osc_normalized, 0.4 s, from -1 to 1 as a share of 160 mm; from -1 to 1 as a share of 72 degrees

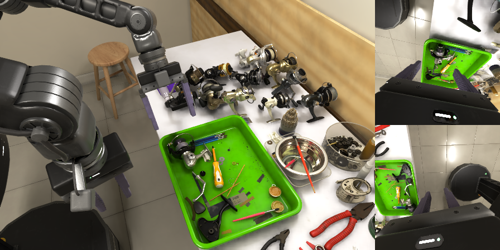R 470 -263 216, 1 11 -99, -98 -20 -4, 40. L 652 -35 142, 7 -47 -88, 100 2 7, 98. Camera 554 -554 660, 17 67 -72, 94 -33 -8

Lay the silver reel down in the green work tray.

done
